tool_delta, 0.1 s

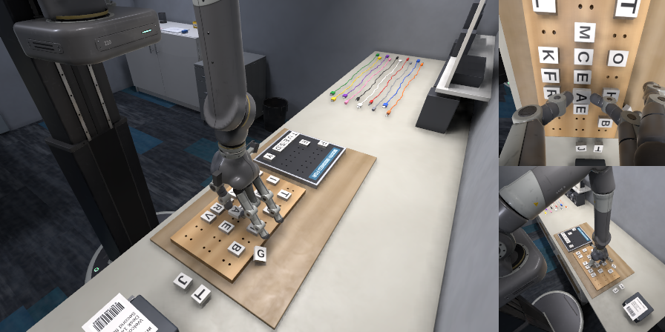R -43 524 512, 0 100 0, 81 0 -59, 29, tips 0 -27 175, 30 111 168, 0 25 177, -30 108 170. Camera 1373, -1 60 80, 100 2 0

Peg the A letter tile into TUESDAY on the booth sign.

R537491482500500500485t500507498i500492505m500490497r500501499
